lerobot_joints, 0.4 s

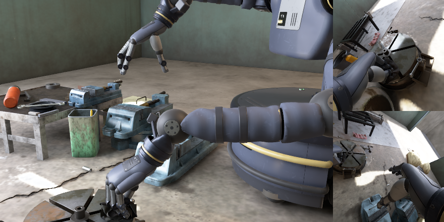R joints 97 21 -100 104 -123 78 -91, 550 -7 394, 0 0 -100, 100 0 0, 96, tips 15 -12 123, 21 106 124, 4 106 125, -13 107 122, -28 104 102. L joints 33 30 -39 72 28 -50 34, 640 248 130, 2 -11 -99, -100 -8 -1, 0, tips 16 -53 121, 22 -56 127, 4 -50 124, -12 -47 122, -27 -50 110. Torso joints 99. Camera 688 915 553, -20 -94 -29, -98 21 0
{"right_j1.pos": 96.8, "right_j2.pos": 20.6, "right_j3.pos": -99.9, "right_j4.pos": 103.6, "right_j5.pos": -123.0, "right_j6.pos": 78.2, "right_j7.pos": -91.1, "right_grip.pos": 100, "right_thumb_x.pos": 14.9, "right_thumb_y.pos": -12.0, "right_thumb_z.pos": 123.1, "right_index_x.pos": 21.1, "right_index_y.pos": 105.6, "right_index_z.pos": 124.2, "right_middle_x.pos": 3.9, "right_middle_y.pos": 106.3, "right_middle_z.pos": 125.3, "right_ring_x.pos": -12.6, "right_ring_y.pos": 106.7, "right_ring_z.pos": 121.6, "right_little_x.pos": -28.2, "right_little_y.pos": 104.3, "right_little_z.pos": 102.2, "left_j1.pos": 32.6, "left_j2.pos": 29.6, "left_j3.pos": -39.1, "left_j4.pos": 71.8, "left_j5.pos": 27.6, "left_j6.pos": -49.8, "left_j7.pos": 34.2, "left_grip.pos": 0, "left_thumb_x.pos": 15.9, "left_thumb_y.pos": -52.6, "left_thumb_z.pos": 120.9, "left_index_x.pos": 22.3, "left_index_y.pos": -56.1, "left_index_z.pos": 127.1, "left_middle_x.pos": 3.8, "left_middle_y.pos": -49.6, "left_middle_z.pos": 123.6, "left_ring_x.pos": -12.3, "left_ring_y.pos": -47.2, "left_ring_z.pos": 121.7, "left_little_x.pos": -27.0, "left_little_y.pos": -49.5, "left_little_z.pos": 109.6, "t1.pos": 99.5}

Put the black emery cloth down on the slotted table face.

{"right_j1.pos": 96.8, "right_j2.pos": 20.6, "right_j3.pos": -99.9, "right_j4.pos": 103.5, "right_j5.pos": -123.0, "right_j6.pos": 78.2, "right_j7.pos": -91.1, "right_grip.pos": 100, "right_thumb_x.pos": 14.9, "right_thumb_y.pos": -12.0, "right_thumb_z.pos": 123.1, "right_index_x.pos": 21.1, "right_index_y.pos": 105.6, "right_index_z.pos": 124.3, "right_middle_x.pos": 3.9, "right_middle_y.pos": 106.3, "right_middle_z.pos": 125.3, "right_ring_x.pos": -12.6, "right_ring_y.pos": 106.7, "right_ring_z.pos": 121.6, "right_little_x.pos": -28.2, "right_little_y.pos": 104.3, "right_little_z.pos": 102.2, "left_j1.pos": 36.6, "left_j2.pos": 26.3, "left_j3.pos": -39.6, "left_j4.pos": 64.5, "left_j5.pos": 28.8, "left_j6.pos": -48.5, "left_j7.pos": 31.3, "left_grip.pos": 0, "left_thumb_x.pos": 19.9, "left_thumb_y.pos": -78.0, "left_thumb_z.pos": 105.1, "left_index_x.pos": 19.0, "left_index_y.pos": -30.1, "left_index_z.pos": 115.3, "left_middle_x.pos": 4.7, "left_middle_y.pos": -42.6, "left_middle_z.pos": 119.8, "left_ring_x.pos": -12.3, "left_ring_y.pos": -47.3, "left_ring_z.pos": 121.8, "left_little_x.pos": -27.1, "left_little_y.pos": -49.5, "left_little_z.pos": 109.6, "t1.pos": 99.3}
